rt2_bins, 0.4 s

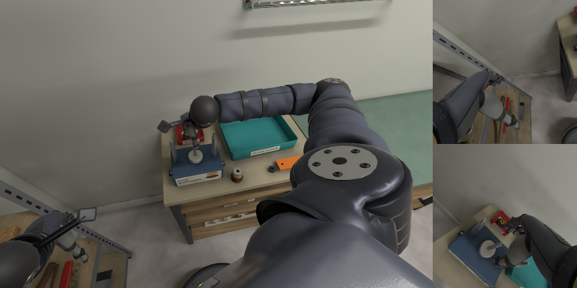R 483 -283 202, 0 0 -100, 96 -29 0, 71, tips 15 4 124, 21 90 126, 4 89 125, -13 90 121, -27 92 108. L 420 120 201, 0 0 -100, -100 0 0, 96, tips 15 12 123, 21 -106 124, 4 -106 125, -13 -107 122, -28 -104 102. Base. Head -43 50. Camera 106 -52 686, 47 -44 -77, -68 -73 0

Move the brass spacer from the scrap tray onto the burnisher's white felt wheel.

0 146 118 139 128 128 114 133 128 139 128 128 118 128 128 117 128 128 118 128 128 117 129 128 128 128 128 128 128 0 128 128 128 128 128 128 128 128 128 128 128 128 128 128 128 128 128 128 128 128
